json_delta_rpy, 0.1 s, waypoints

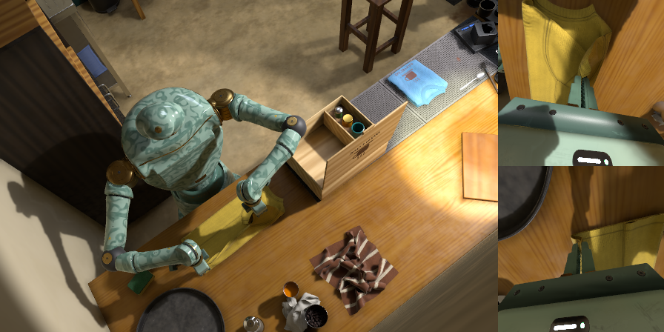R 509 -202 49, 0 1 -100, -100 0 0, 5. L 478 98 101, 0 0 -100, 100 0 0, 3. Base. Camera 1051 -73 1650, -43 15 -89, 58 80 -15

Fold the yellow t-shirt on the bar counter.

{"right": {"position": {"x": -4.4, "y": 0.6, "z": -1.2}, "rotation": {"roll": 0.2, "pitch": -0.2, "yaw": -0.1}, "grip": 0.02}, "left": {"position": {"x": -12.6, "y": 0.3, "z": -3.3}, "rotation": {"roll": -0.4, "pitch": 0.0, "yaw": 0.1}, "grip": 0.02}, "base": {"forward": 0.5, "left": -0.1, "turn_left": 0.0}}
